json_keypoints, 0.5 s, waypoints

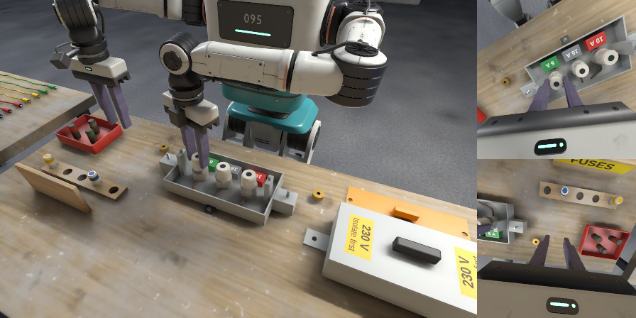R 436 -252 127, 1 0 -100, 4 -100 0, 36. L 426 -19 77, 0 0 -100, 27 96 0, 34. Base. Camera 807 294 521, -65 -34 -68, -45 89 -2
{"right": {"points": [435.0, -251.9, 247.4, 434.3, -223.5, 127.5, 436.8, -279.7, 127.4]}, "left": {"points": [425.5, -18.9, 197.1, 433.3, 7.1, 77.0, 418.8, -45.4, 77.1]}, "base": [0.0, 0.0, 0.000]}

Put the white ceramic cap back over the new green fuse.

{"right": {"points": [434.8, -251.9, 247.5, 434.2, -223.5, 127.6, 436.7, -279.7, 127.4]}, "left": {"points": [424.6, -19.9, 195.9, 435.3, -16.6, 75.9, 414.7, -22.2, 75.8]}}
